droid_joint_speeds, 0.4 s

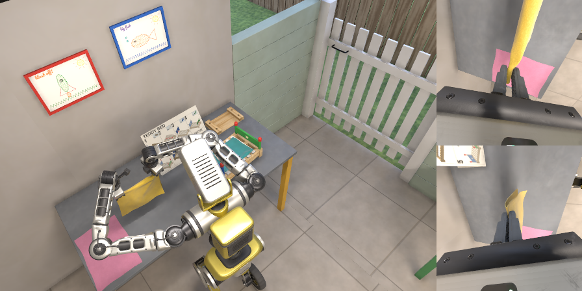R joints 119 -10 -89 68 103 -94 155, 425 128 360, 27 0 -96, -94 -24 -26, 2. L joints 112 68 -80 107 97 -105 -49, 420 329 359, 27 1 -96, -96 -2 -27, 11. Torso joints 401. Base. Camera -584 335 1606, 57 -34 -75, -59 -81 -7

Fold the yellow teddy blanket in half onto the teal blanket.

[0.28, 0.01, 0.10, -0.17, 0.07, -0.14, -0.16, 0.97, 0.22, -0.18, 0.17, -0.20, 0.05, -0.23, 0.01, 0.93, -0.002, 0.000, 0.000, 0.000]
